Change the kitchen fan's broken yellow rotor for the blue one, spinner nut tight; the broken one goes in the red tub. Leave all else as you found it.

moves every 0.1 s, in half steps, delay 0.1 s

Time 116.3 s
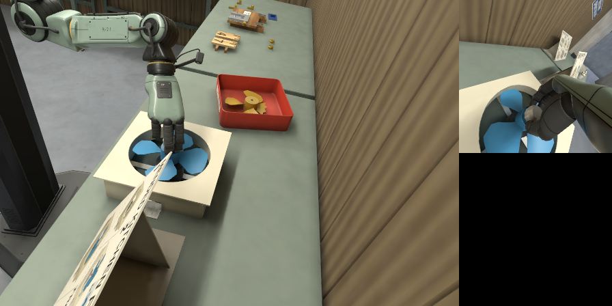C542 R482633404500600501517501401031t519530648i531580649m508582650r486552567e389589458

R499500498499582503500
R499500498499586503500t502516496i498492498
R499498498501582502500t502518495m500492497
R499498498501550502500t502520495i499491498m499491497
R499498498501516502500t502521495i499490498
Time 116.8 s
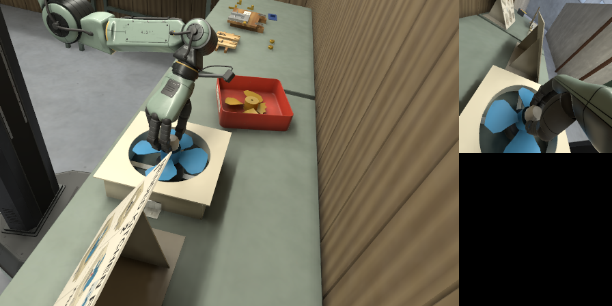C542 R482633404500600500445500417031t519531648i531580649m508581649r486552567e410585453

hold
Rt502520495i498491498
Rt501515496i499494498m500494498
R499500498500494500500t500505499i500498499m500498499
R497500499500486500500t500499500i501500500m500501500
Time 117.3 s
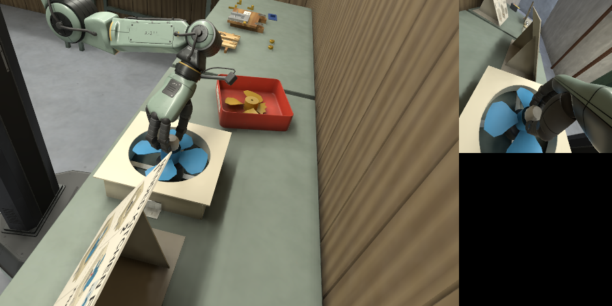C542 R482633404500600500443500418031t519530648i531580650m507581649r486552567e413584452

R498498501502478499500i500501500
R500500500502470499500m500501500
R500502500500448500500t499500500i499501500m500501500
R500502500500426500500t499498500i500503500m500503500
R498500501500418500500t499495500i500508500m500506500r500498503
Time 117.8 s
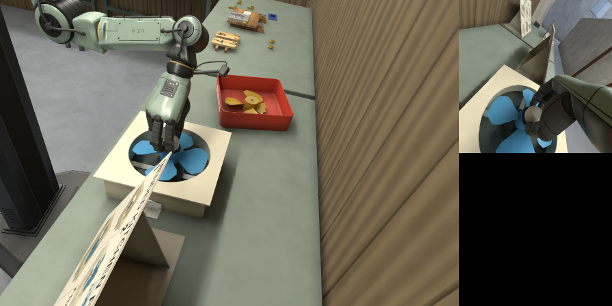C542 R482633404499600500474500403036t519527649i531582650m507583649r486552567e405587454

R498498501501420497500t500495499r501497507
R498500501501424497500t500497500m501503500r501497508
R500500500501430497500i499501500r501498507
R501500502501436497500r500500505
R501500502499440498500t501501500r500500504
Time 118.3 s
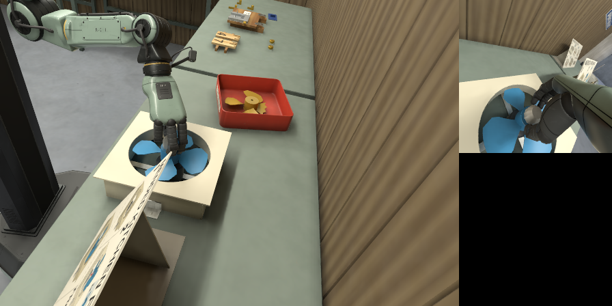C542 R482633404499600501544501410047t519523649i531589650m508588649r487548576e387590458

R500500500499442498500
R498500501501442497500
R500498500501444497500
R500498500501444497500
R500500500502444499500
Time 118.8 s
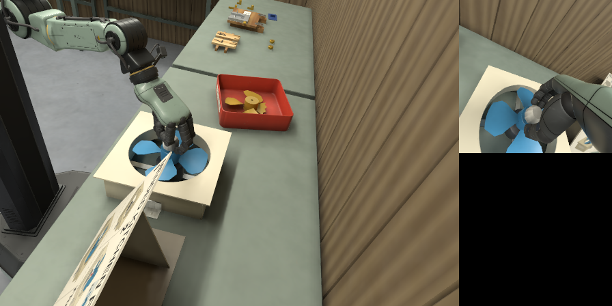C542 R482633404499600500585500447046t520523649i530589650m508588649r487548579e381590460

R499500498502444499500
R499500498502444499500
R500500500500442500500
R500500500500436500500
R499500498502432499500
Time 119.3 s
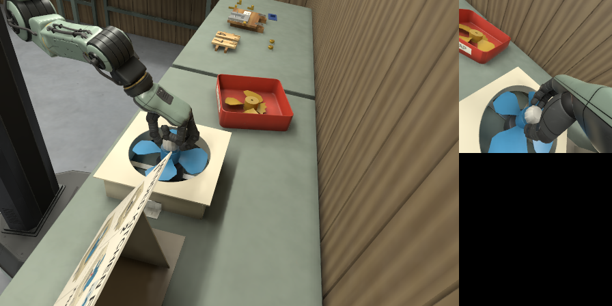C542 R482633404500600500600500500046t520523649i530589650m508588649r487548579e386590456

R499500498503430501500
R500500500501422502500
R500500500501416502500
R499500498501412502500
R499500498501408502500
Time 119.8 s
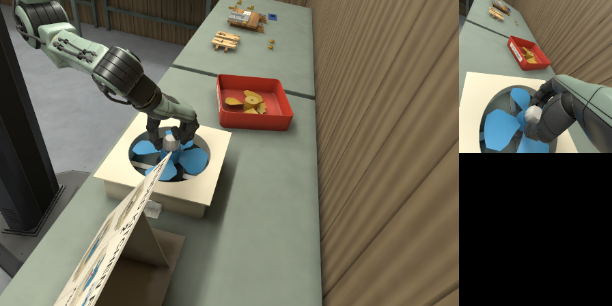C542 R481633404501600500573500568046t520523649i530589650m508588649r487548579e399586441

R502498499501432502500t500503500i500497500m500498500
R503498501501476502500t500505500i500494500m500496500
R498498501501508502500i500496500
R497498502501522502500t500504500i500496500m500496500
R498500501501540502500t500504500i500496500m500496500
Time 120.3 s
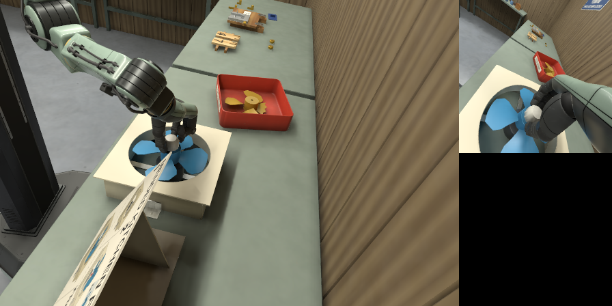C542 R481633404500600500548500588038t520528649i530584650m508584649r487548579e409582433

R500502500500568500500m500496500
R501502502500586500500t500506499m500498500
R499500503498586501500t502516496i499494498m499494498r500500497
R498500501498582501500t503526492i499489497m499490496r500500496
R501500502499576498500t503524493i499490497
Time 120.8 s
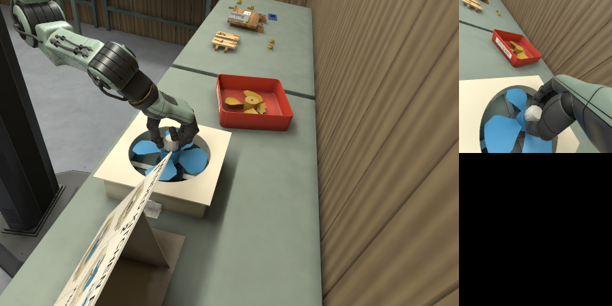C542 R481633404499600501592501538032t519531648i530581650m508582649r487548578e396587445

R501500502499570498500t503524493i499488497m500488496r500500496
R501498502497568499500
R503498501497564499500r500500497
R503498501497558499500t503522494m500489497r500501497
R500498500497556499500t503522494i498490498m500490497r500501497
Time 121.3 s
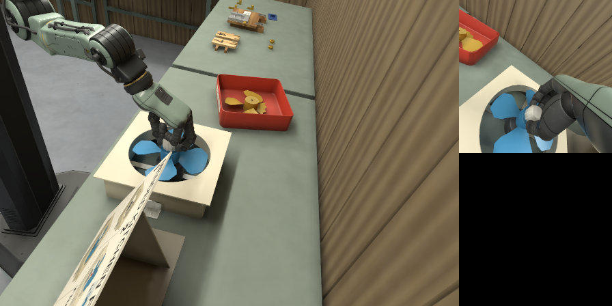C542 R482633404500600501597501474031t519531648i531580649m508581649r487548573e384590457

R500500500500556500500t503520495i498491498m500491497r500501497
R502500499500556500500t503519495r500501497
R502500499498556501500t503518496
R500500500498556501500t502517496i499492498m500492498r500502498
R502500499498556501500
